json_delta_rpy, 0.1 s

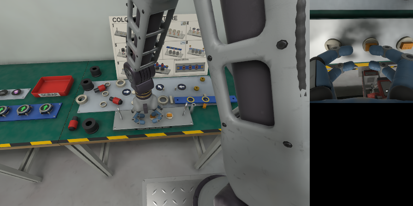R 627 191 26, -10 -7 -99, 3 -100 7, 29, tips 18 -22 131, 18 22 129, -18 23 131, -18 -23 131. Base. Head -4 51. Camera 297 185 546, 63 -4 -78, -7 -100 0

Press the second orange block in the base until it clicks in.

{"arm": {"position": {"x": -0.1, "y": -0.3, "z": -3.2}}}
